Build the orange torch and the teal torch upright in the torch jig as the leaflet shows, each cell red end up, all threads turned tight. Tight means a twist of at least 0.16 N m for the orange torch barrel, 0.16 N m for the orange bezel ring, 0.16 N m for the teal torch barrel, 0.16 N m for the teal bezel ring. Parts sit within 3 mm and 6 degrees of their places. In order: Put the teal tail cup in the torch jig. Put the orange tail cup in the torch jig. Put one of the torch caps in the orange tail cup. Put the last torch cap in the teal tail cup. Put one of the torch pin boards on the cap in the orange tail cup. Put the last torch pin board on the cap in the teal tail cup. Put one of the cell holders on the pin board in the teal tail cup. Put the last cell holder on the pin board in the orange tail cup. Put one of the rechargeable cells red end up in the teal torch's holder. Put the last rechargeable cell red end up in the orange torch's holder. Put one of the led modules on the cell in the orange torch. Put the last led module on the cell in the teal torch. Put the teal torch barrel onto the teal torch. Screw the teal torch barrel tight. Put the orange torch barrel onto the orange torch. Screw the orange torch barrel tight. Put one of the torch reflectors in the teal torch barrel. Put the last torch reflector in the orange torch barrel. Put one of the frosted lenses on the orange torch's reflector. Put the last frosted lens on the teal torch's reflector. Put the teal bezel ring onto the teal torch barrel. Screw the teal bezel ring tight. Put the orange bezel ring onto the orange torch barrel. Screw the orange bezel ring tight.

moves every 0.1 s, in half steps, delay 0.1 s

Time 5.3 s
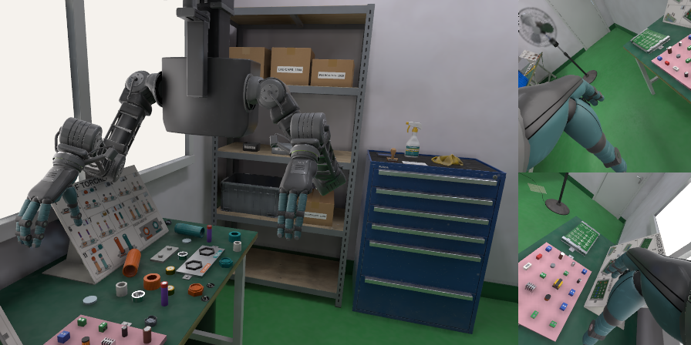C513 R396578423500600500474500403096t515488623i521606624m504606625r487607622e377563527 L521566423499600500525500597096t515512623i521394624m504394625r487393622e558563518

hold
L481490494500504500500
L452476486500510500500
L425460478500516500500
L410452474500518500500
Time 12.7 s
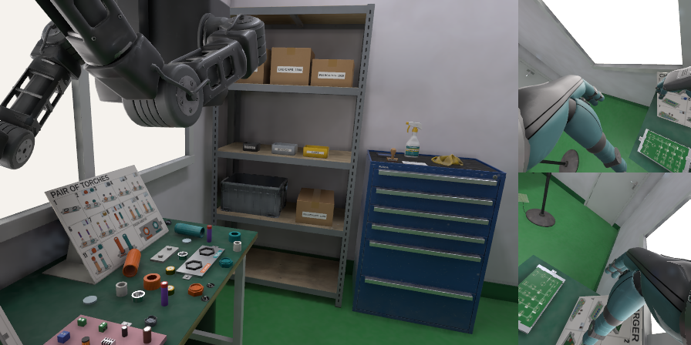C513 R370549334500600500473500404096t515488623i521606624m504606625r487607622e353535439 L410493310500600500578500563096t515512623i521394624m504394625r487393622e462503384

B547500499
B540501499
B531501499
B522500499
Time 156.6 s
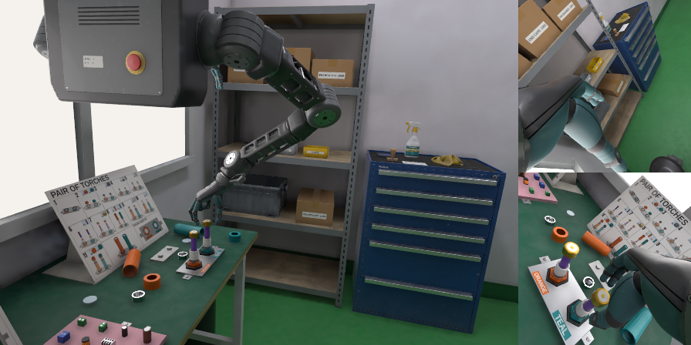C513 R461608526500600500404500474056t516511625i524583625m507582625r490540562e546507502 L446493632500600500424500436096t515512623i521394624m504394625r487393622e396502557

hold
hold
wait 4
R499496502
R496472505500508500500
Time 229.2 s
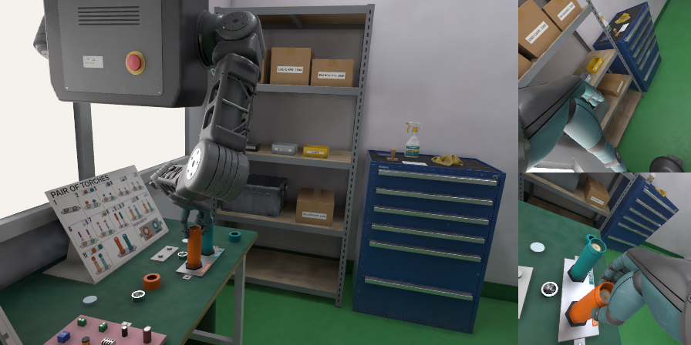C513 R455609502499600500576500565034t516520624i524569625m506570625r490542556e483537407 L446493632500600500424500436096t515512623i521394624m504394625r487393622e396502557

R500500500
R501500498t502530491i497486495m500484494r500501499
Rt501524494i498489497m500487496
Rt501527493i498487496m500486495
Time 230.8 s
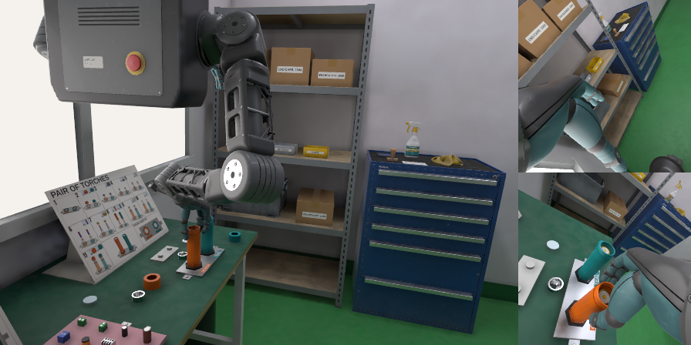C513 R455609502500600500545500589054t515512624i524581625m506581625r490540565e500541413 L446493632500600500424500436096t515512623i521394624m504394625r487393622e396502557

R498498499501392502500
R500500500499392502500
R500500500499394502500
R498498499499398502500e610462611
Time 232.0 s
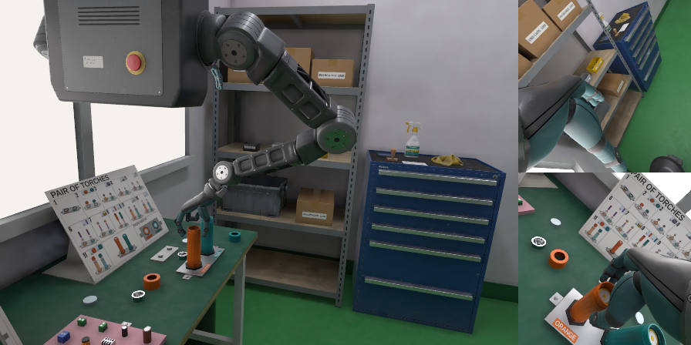C513 R454609501500600500400500499053t515513624i524581625m506581625r490540566e552520472 L446493632500600500424500436096t515512623i521394624m504394625r487393622e396502557

R500498500498396499500e459486605
R501498498498394499500
R499498498498392499500
R498500499498390499500
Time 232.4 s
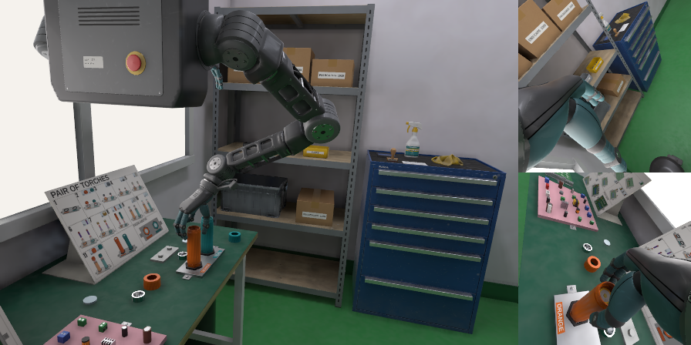C513 R455609501500600501433501426053t515513624i524581625m506581625r490540566e542517498 L446493632500600500424500436096t515512623i521394624m504394625r487393622e396502557

R499500502498390499500e418498582
R500498500498392499500
R500498500501392498500
R500500500501390498500
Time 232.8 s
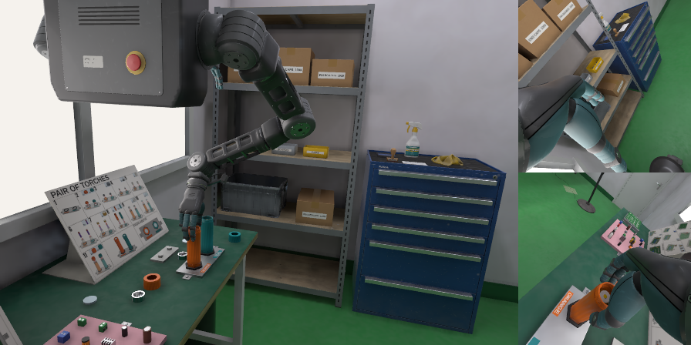C513 R455609501499600500493500400053t515513624i524581625m506581625r490540566e530517509 L446493632500600500424500436096t515512623i521394624m504394625r487393622e396502557

R501500502501390498500e425516530
R501500502499392498500e438532505
R500500500499418498500
R498498501501460498500
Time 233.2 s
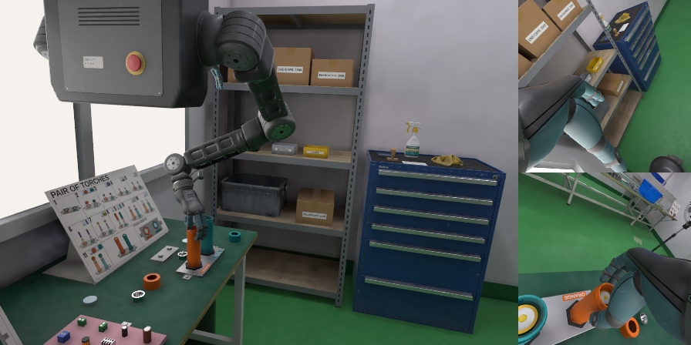C513 R455609501499600499563500423053t515513624i524581625m506581625r490540566e516519516 L446493632500600500424500436096t515512623i521394624m504394625r487393622e396502557

hold
hold
hold
hold
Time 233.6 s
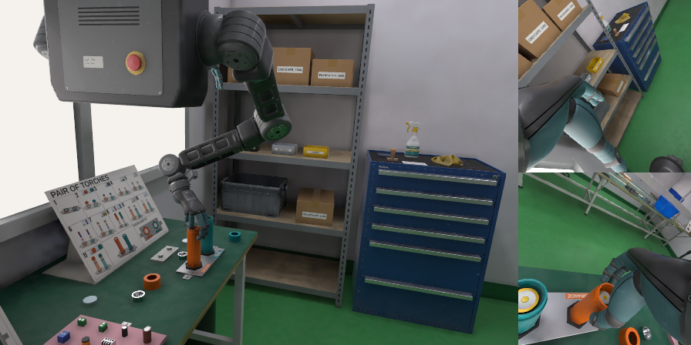C513 R455609501500600500570500429053t515513624i524581625m506581625r490540566e512520516 L446493632500600500424500436096t515512623i521394624m504394625r487393622e396502557

Rt500505500i500495500m500495500
hold
Ri500495500m500495500
R500500500500502500500t499504500i500496500m500495500
Rt499504500i500496500m500495500
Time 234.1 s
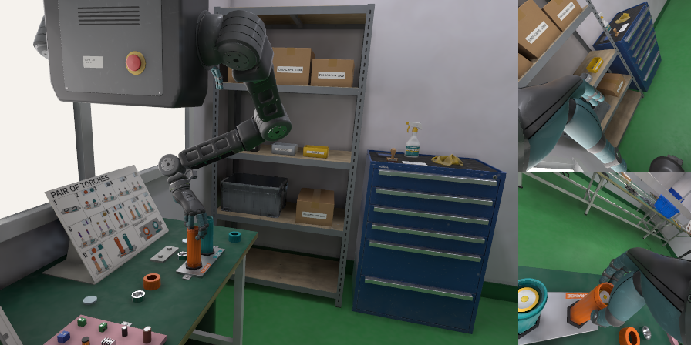C513 R455609501500600500570500429044t516517624i524575625m506576625r490540566e512520516 L446493632500600500424500436096t515512623i521394624m504394625r487393622e396502557

R501500498500502500500t499500500i500496500m500495500
R501500498500502500500t500498500i500496500m500498500
R500500500500502500500i500496501m500501500
R500500500500502500500i500496501m500501500
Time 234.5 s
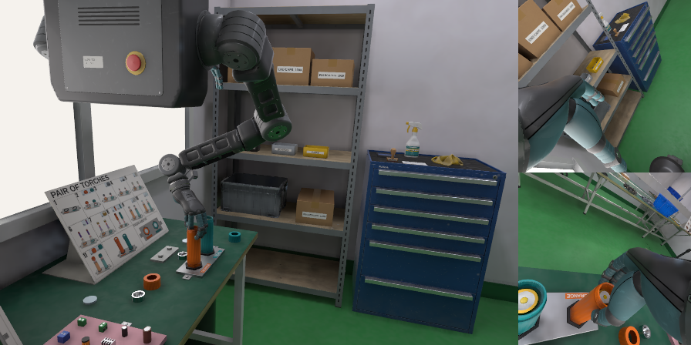C513 R455609501500600500569500428040t515516625i524570625m506572625r490540566e513520516 L446493632500600500424500436096t515512623i521394624m504394625r487393622e396502557

R500500500500506500500i500498500
R498500499500522500500t501511498i499496498m500494498r500500499
R498502499500542500500t501519497i499493498m500491498r500500497
R501502498500570500500m500492498
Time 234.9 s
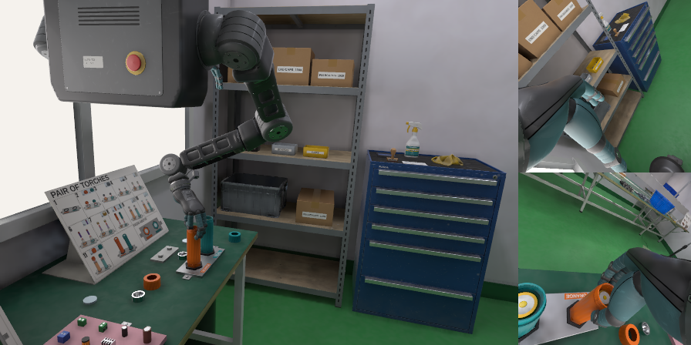C513 R455609501500600500561500421037t515518624i524569625m506571625r490540565e515521514 L446493632500600500424500436096t515512623i521394624m504394625r487393622e396502557

R501500498500596500500t502519496i498490497m500491497r500500497
R501500498500610500500t503522495i498488497m500489496r500500497
R498500499499612502500t503525493i498486496m500487495
R498500499501610502500t504529492i498485496m499486495r500501497
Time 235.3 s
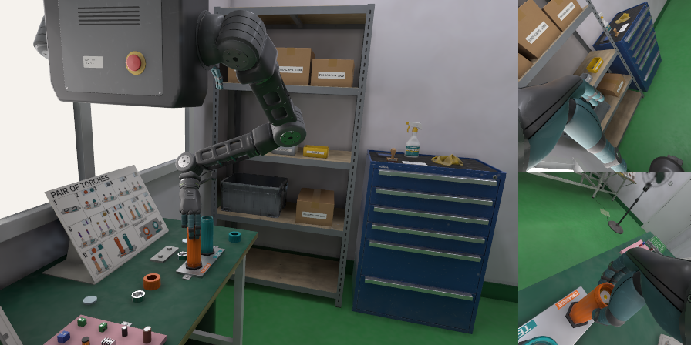C513 R455609501501600500498500400035t514519624i524569625m506571625r490540561e530524503 L446493632500600500424500436096t515512623i521394624m504394625r487393622e396502557

R498500499502610501500t504532490i497484495m499485494r500501497
R498500501500612500500t504533489i497483495m499484494e570494416
R498500501499612502500r500501498
R499500502501610502500r500501498
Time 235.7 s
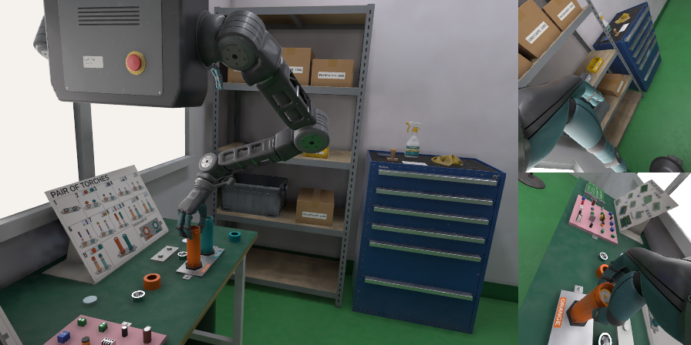C513 R454609501501600499427500432034t514520624i524569625m505571625r490541558e544523486 L446493632500600500424500436096t515512623i521394624m504394625r487393622e396502557

R500502500502610501500
R498500501502606501500
R498500501501602502500r500501499
R499500502504598501500
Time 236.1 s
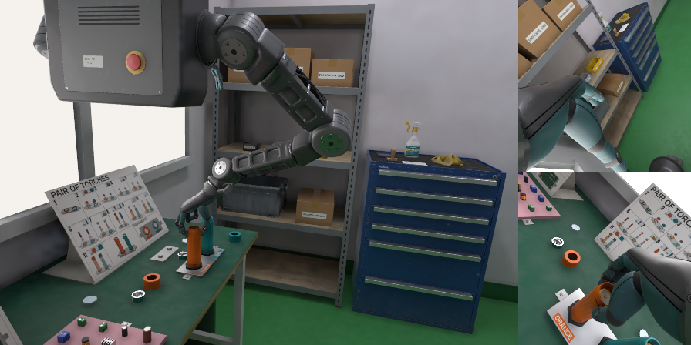C513 R454609501501600499400501502034t514520624i524569625m505571625r490542556e551524466 L446493632500600500424500436096t515512623i521394624m504394625r487393622e396502557

R498500501502592501500
R498500501502590501500
R499500502502590499500
R499500502502590499500
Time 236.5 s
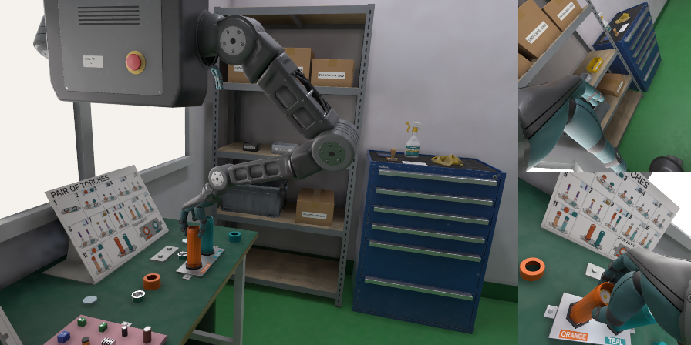C513 R454609502499600499417500556034t514520624i524569625m505571625r490543555e547528447 L446493632500600500424500436096t515512623i521394624m504394625r487393622e396502557

R499500502502596499500
R501500502502606499500
R502502501501612498500e342524385
R502502501501612496500
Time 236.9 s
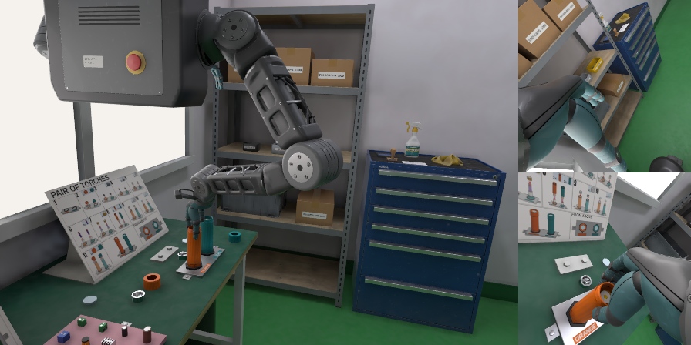C513 R454609502498600499481500598034t514520624i524569625m505571625r490543555e519536415 L446493632500600500424500436096t515512623i521394624m504394625r487393622e396502557

R504500501501612496500e326510439
R502502499501614496500e339508474
R502502499499614498500e384522520
R502500501499610498500e429536557
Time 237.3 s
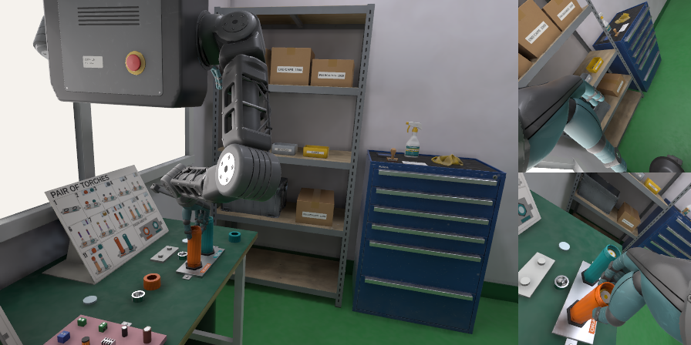C513 R455609502499600500548501588034t514521624i524569625m505571625r490543555e494537407 L446493632500600500424500436096t515512623i521394624m504394625r487393622e396502557

R502500501499576498500e466534553
R500500500499534498500
R501500498499508498500t504531491
Rt504528492i498485495m500486495
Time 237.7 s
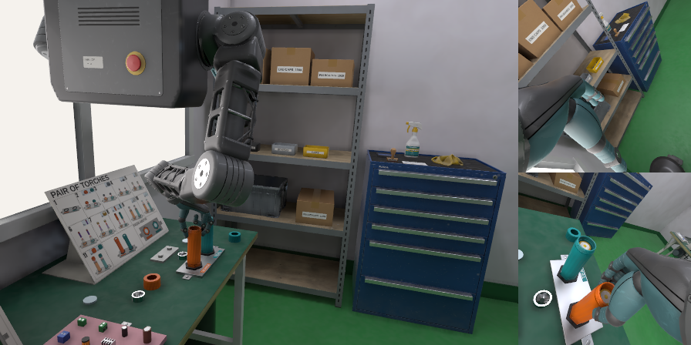C513 R455609502499600500586501550034t514520624i524569625m505571625r490543555e485543415 L446493632500600500424500435096t515512623i521394624m504394625r487393622e396502557

Rt503519496i498489497m500490497
Rt501508499i499496499m500496499e507502506
Rt499500500i500501500m500501500e514506510
Rt500498500i500503500m500503500e518506511
